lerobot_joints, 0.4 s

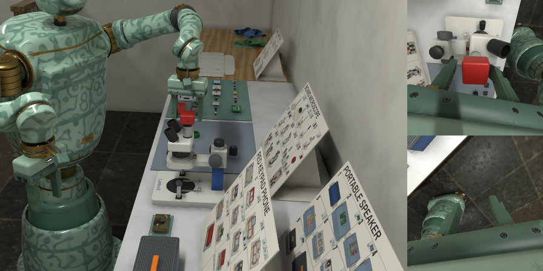R joints 90 80 -71 102 134 -124 65, 436 -464 238, 0 0 -100, 0 -100 0, 53. L joints 121 13 -106 82 142 -99 19, 525 38 271, 1 0 -100, -97 -25 -1, 65. Torso joints 286. Base. Camera 1117 -1066 826, -39 81 -44, 89 45 3
{"right_j1.pos": 90.3, "right_j2.pos": 79.9, "right_j3.pos": -71.1, "right_j4.pos": 102.3, "right_j5.pos": 133.7, "right_j6.pos": -124.0, "right_j7.pos": 65.5, "right_grip.pos": 48, "left_j1.pos": 120.5, "left_j2.pos": 13.1, "left_j3.pos": -105.9, "left_j4.pos": 81.5, "left_j5.pos": 141.7, "left_j6.pos": -99.1, "left_j7.pos": 19.3, "left_grip.pos": 59, "t1.pos": 285.7, "forward.pos": 0.0, "left.pos": 0.0, "turn_left.pos": 0.0}

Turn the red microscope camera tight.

{"right_j1.pos": 90.2, "right_j2.pos": 79.9, "right_j3.pos": -71.1, "right_j4.pos": 102.3, "right_j5.pos": 133.7, "right_j6.pos": -124.0, "right_j7.pos": 65.5, "right_grip.pos": 49, "left_j1.pos": 127.8, "left_j2.pos": 10.1, "left_j3.pos": -116.8, "left_j4.pos": 81.0, "left_j5.pos": 147.9, "left_j6.pos": -90.2, "left_j7.pos": 62.2, "left_grip.pos": 59, "t1.pos": 285.7, "forward.pos": 0.0, "left.pos": 0.0, "turn_left.pos": 0.0}
